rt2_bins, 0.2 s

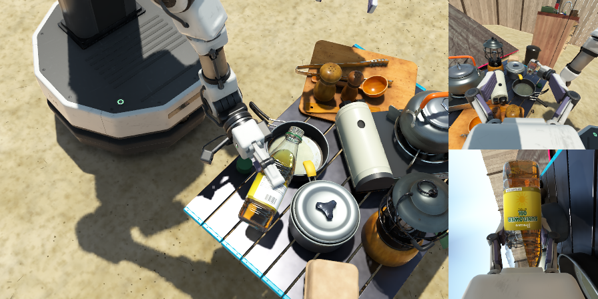R 708 -134 519, 96 -25 -11, -7 18 -98, 57. L 570 186 691, 59 -80 -7, -80 -60 10, 96. Camera 923 -522 1395, -34 36 -87, 69 73 4

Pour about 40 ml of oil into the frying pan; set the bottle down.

0 128 127 130 117 123 128 114 128 128 128 128 128 128 0
